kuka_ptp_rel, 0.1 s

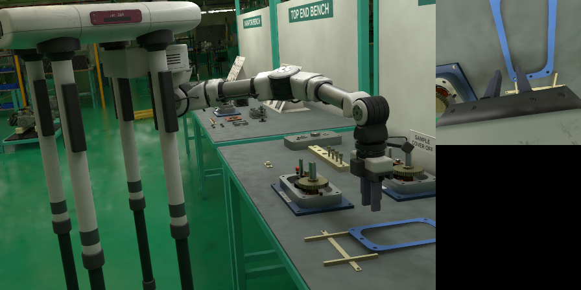R joints 48 97 103 60 77 82 -85, 384 -642 889, 0 0 -100, -37 -93 0, 31. Torso joints 637. Base. Camera -461 -1304 1309, 53 82 -23, 83 -56 -9

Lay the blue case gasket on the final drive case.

PTP_REL {A1 0.13, A2 -0.44, A3 0.21, A4 -0.10, A5 0.25, A6 -0.38, A7 -0.04}
